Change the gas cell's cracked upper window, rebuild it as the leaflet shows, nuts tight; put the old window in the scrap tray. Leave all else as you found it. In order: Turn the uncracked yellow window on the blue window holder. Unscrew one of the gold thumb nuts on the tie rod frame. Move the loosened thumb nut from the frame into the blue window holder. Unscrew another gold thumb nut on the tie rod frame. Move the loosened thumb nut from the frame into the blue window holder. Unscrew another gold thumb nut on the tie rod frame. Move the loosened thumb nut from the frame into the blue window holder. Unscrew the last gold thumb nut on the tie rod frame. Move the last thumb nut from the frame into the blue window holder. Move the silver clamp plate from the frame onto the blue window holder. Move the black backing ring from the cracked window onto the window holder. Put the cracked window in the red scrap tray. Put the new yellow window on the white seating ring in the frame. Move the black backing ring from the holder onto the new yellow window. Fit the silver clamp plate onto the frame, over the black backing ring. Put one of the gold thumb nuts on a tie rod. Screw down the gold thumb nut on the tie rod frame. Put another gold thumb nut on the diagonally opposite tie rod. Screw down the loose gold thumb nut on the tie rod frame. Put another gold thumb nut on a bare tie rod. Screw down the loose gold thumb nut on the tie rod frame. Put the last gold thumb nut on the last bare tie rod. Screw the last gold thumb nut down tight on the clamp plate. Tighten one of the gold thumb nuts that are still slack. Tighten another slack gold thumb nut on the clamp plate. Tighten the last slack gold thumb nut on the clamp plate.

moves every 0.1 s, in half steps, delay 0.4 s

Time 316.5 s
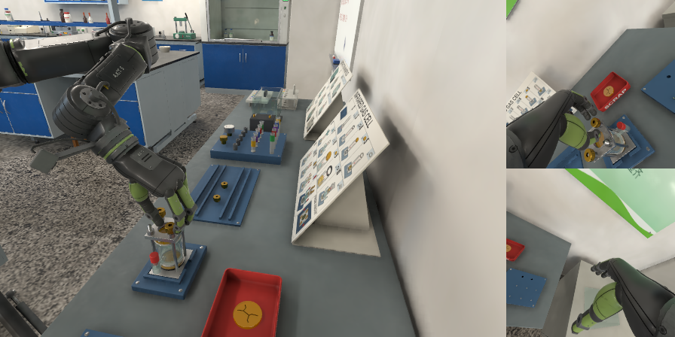C528 R428508259500600500591500458096t515488623i521606624m504606625r487607622l472604602e351494227 L465579350510599509402508518025t514473624i524433625m506433625r490460566l478460559e433515425

L500500503503386500500e495464398
L502500501503390500500t501497500i500503500m500504500e494488421
L500500500500416500500t501495500i500505500m500505500
L499502502500452500500m500505500
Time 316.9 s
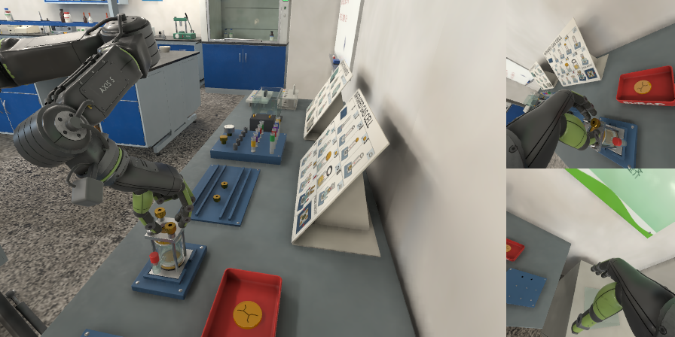C528 R428508259500600500591500458096t515488623i521606624m504606625r487607622l472604602e351494227 L465579349498599514428508431025t514473624i524433625m506433625r490460566l478460559e440508394

L497500503500478500500t500496500i500505500m500505500
Lt500496500i500505500m500505500
L499498502t500501500i500505500m500505500
Lt500497499i499501499m500501499
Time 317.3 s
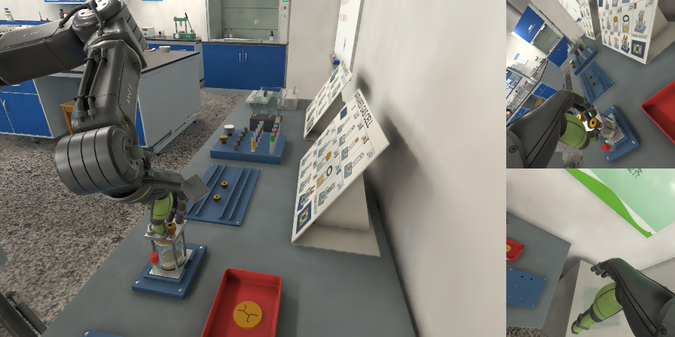C528 R428508258500600500591500458096t515488623i521606624m504606625r487607622l472604602e350494227 L465580349490599510490509401018t515470624i524436625m506437625r490460566l478460559e440508383

L499498502500502500500t501490497i498504498m500503498r500499498l501500499
L497498500500522500500t501483495i498506498m500505497r500500497l501500497e497488500
L497498500500550500500t502483495i499508498m500506497r500500497
L496498502500580500500t501486495r500500497
